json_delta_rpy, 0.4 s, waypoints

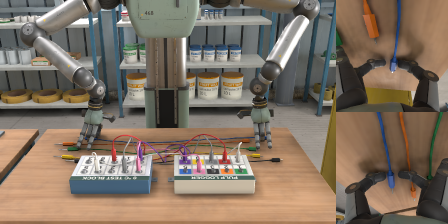R 256 -307 2, 7 -13 -99, 98 -18 9, 24, tips 0 -22 128, 23 102 129, 0 20 131, -23 101 131. L 251 417 1, 11 11 -99, -99 13 -9, 24, tips 0 21 128, 23 -101 130, 0 -20 130, -23 -101 131. Base. Camera 1563 67 671, -92 -3 -38, -3 100 -2

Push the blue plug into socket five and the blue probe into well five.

{"right": {"position": {"x": -0.2, "y": 0.3, "z": -0.4}, "rotation": {"roll": 0.0, "pitch": 0.0, "yaw": 0.1}, "thumb": {"thumb_x": 0.0, "thumb_y": -0.3, "thumb_z": 0.1}, "index": {"index_x": 0.0, "index_y": 0.1, "index_z": 0.2}, "middle": {"middle_x": 0.0, "middle_y": -0.1, "middle_z": -0.5}, "ring": {"ring_x": 0.0, "ring_y": 2.3, "ring_z": -2.2}}, "left": {"position": {"x": -0.1, "y": -0.9, "z": -1.1}, "rotation": {"roll": -0.1, "pitch": -0.1, "yaw": -0.1}, "thumb": {"thumb_x": 0.0, "thumb_y": 1.0, "thumb_z": 1.1}, "index": {"index_x": 0.0, "index_y": -1.0, "index_z": -1.2}, "middle": {"middle_x": 0.0, "middle_y": -0.6, "middle_z": 0.3}, "ring": {"ring_x": 0.0, "ring_y": -2.1, "ring_z": -1.4}}}
